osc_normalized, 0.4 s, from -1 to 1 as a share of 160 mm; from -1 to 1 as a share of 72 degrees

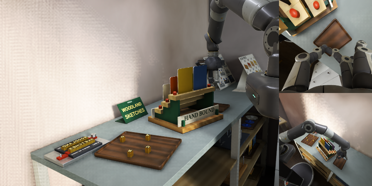R 250 -659 1022, 0 0 -100, 33 -94 0, 0, tips 0 -12 176, 30 105 172, 0 10 178, -30 101 174. Base. Camera 293 763 1297, 27 -94 -21, -96 -26 -5

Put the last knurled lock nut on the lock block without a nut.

[0.542, 0.069, 0.470, -0.002, -0.005, 0.332, 1.00, 0.000, 0.000, 0.000, 0.000, -0.008, 0.008, 0.000, 0.000, 0.000, 0.000, -0.021, 0.012, 0.000, 0.000, 0.000]
